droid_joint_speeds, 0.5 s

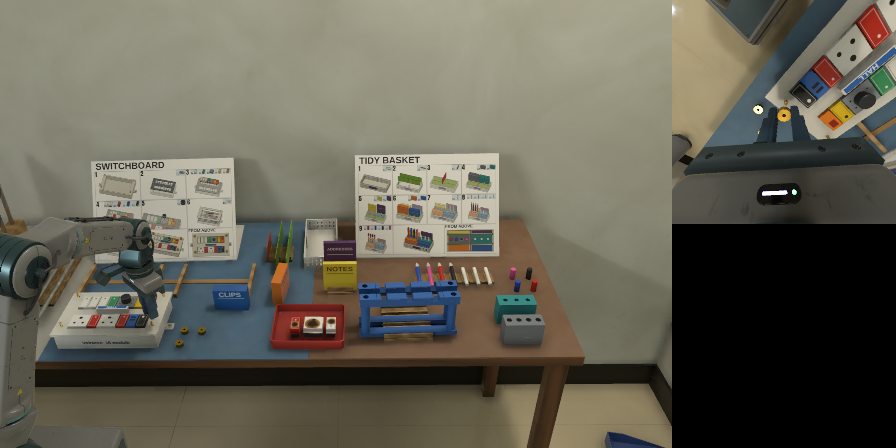R joints -59 16 18 105 -6 60 -150, 188 442 98, 1 0 -100, -76 65 -1, 18. Torso joints 320. Base. Camera 727 -670 1064, -6 84 -54, 100 6 -2

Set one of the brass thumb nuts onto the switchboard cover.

[0.00, 0.02, 0.01, 0.01, -0.01, -0.02, -0.04, 1.00, 0.000, 0.000, 0.000, 0.000]
